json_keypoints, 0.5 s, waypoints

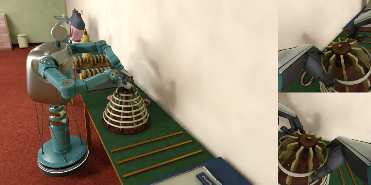R 608 -223 271, 1 34 -94, 100 -2 1, 70, tips 16 -11 122, 16 104 124, 6 43 74. L 610 -94 271, -1 -34 -94, -100 2 0, 71, tips 16 11 122, 16 -105 124, 6 -43 75. Base. Camera 658 -1591 950, 3 90 -44, 100 -1 4
{"right": {"points": [606.7, -264.0, 384.0, 563.3, -222.6, 270.8, 653.2, -224.1, 271.4], "thumb": [16.1, -11.1, 122.4], "index": [15.6, 104.2, 124.3], "middle": [5.9, 43.3, 74.3]}, "left": {"points": [611.0, -53.7, 384.0, 565.0, -93.4, 271.1, 655.6, -95.0, 271.1], "thumb": [15.9, 11.3, 122.5], "index": [15.5, -105.2, 123.9], "middle": [6.2, -43.4, 74.6]}, "base": [0.0, 0.0, 0.000]}

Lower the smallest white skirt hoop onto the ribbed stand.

{"right": {"points": [606.7, -298.7, 399.8, 563.2, -257.4, 286.9, 650.8, -258.5, 286.8], "thumb": [15.8, -11.5, 123.0], "index": [15.3, 104.5, 123.8], "middle": [5.9, 44.0, 74.6]}, "left": {"points": [615.8, -3.0, 384.8, 570.4, -42.4, 272.3, 656.7, -44.5, 271.4], "thumb": [16.2, 10.1, 123.3], "index": [15.8, -105.0, 123.6], "middle": [6.2, -43.4, 74.5]}, "base": [0.1, -0.2, 0.000]}
